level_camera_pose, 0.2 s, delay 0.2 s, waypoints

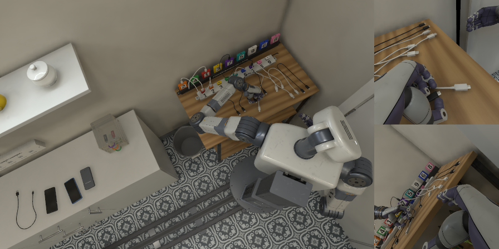R 482 1415 453, -92 -2 40, 40 -1 92, 96, tips 15 -12 123, 21 106 124, 4 106 125, -13 107 122, -28 104 102. L 248 1427 614, 15 90 -41, -94 0 -34, 10, tips 18 -29 107, 17 -65 108, 6 -44 74, -10 -40 66, -21 -39 60. Base. Camera 2256, -13 94 32, 99 13 0
R621854363408498540540499592096t500500500i500500500m500500500r500500500l500500500 L562857403515590459406500466010t500500500i500500500m500500500r500500500l500500500 B500500500

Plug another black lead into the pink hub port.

R620854363408498539539498592096 L563855413522590462414500449011r500500499l501500499 B501500500
